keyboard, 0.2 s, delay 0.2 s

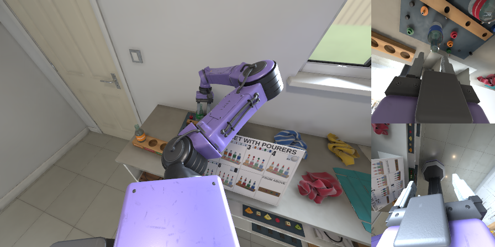R 438 270 -116, 0 100 0, 9 0 -100, 94. L 105 489 575, -1 98 -21, 100 0 -5, 46. Base. Head 85 46. Camera 703, 0 72 70, 100 0 0

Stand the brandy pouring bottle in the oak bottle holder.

L> f1
